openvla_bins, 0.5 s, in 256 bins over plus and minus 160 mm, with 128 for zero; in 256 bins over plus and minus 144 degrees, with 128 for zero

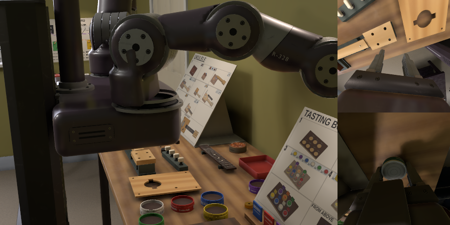R 447 345 757, 2 97 24, 25 22 -94, 65. L -129 77 1414, 3 97 24, -29 24 -93, 50. Base. Camera 549, -3 -97 -24

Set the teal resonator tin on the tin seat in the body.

126 103 121 128 128 128 149 128 128 128 128 128 128 137 128 128 128
